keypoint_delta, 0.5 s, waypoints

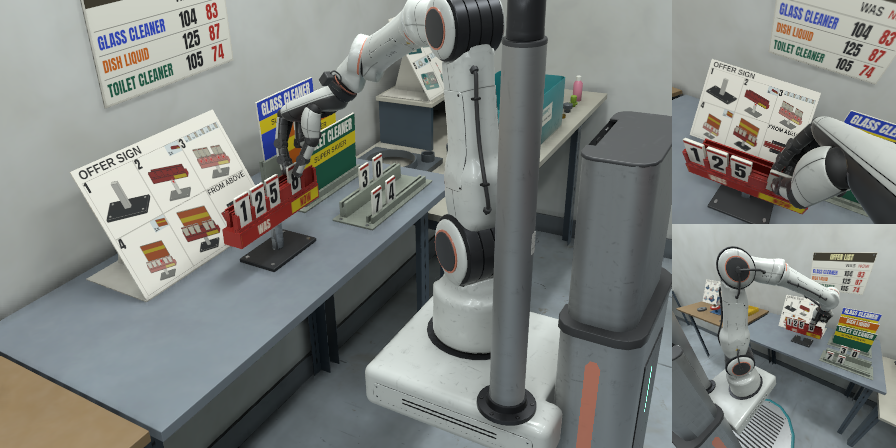R -136 600 1464, -24 94 -25, -79 -3 61, 3, tips 21 53 177, 34 77 178, 9 78 178, -14 61 79, -31 59 72. Base. Camera 1626, -3 46 89, 100 7 0

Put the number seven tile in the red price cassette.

R500501499509500494490499508t500494500i500507500m500506500r500499505l500498504 B500500500
